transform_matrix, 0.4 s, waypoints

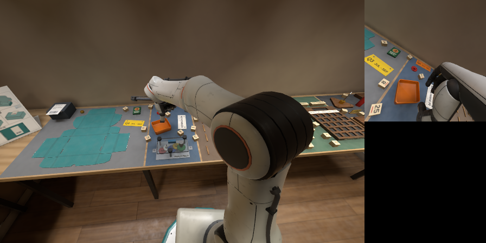R 617 289 899, 0 -1 -100, 100 -1 0, 34, tips 21 28 162, 22 105 163, 9 62 105, -14 57 94, -31 55 85. Base. Camera 23 160 1433, 72 2 -69, 3 -100 0
matrix: 0.008 1.000 -0.002 0.617 1.000 -0.008 -0.005 0.289 -0.005 -0.002 -1.000 0.899; gripper: 0.034; thumb: 0.021 0.028 0.162; index: 0.022 0.105 0.163; middle: 0.009 0.062 0.105; ring: -0.014 0.057 0.094; little: -0.031 0.055 0.085
base: 0.000 0.000 0.000

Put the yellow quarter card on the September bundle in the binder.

matrix: 0.042 0.999 -0.001 0.656 0.999 -0.042 0.003 0.433 0.003 -0.001 -1.000 0.898; thumb: 0.022 0.028 0.162; little: -0.029 0.055 0.084
